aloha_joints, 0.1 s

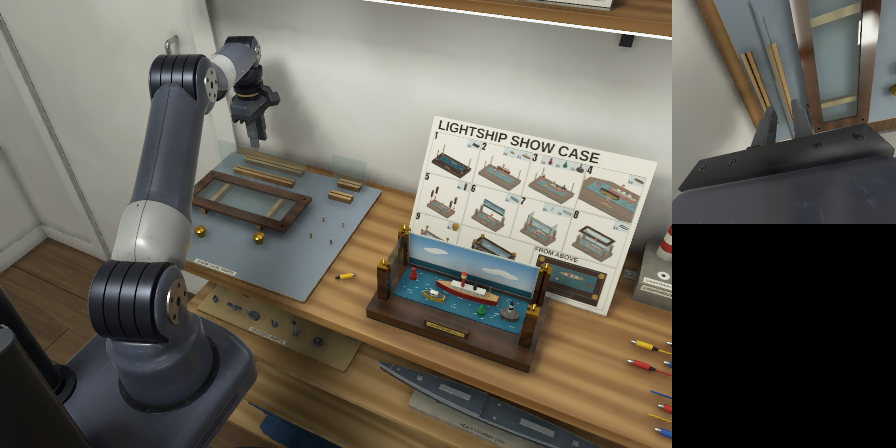R joints -21 67 34 0 79 109, 666 235 135, 1 -1 -100, -100 -5 -1, 23. Torso joints 575. Base. Camera -258 -539 877, 64 40 -66, 48 -88 -6
[-0.372, 1.168, 0.588, -0.007, 1.382, 1.896, 0.21, 0.575, 0.000, 0.000, 0.000]

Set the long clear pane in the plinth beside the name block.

[-0.379, 1.199, 0.561, -0.004, 1.373, 1.928, 0.21, 0.575, 0.000, 0.000, 0.000]
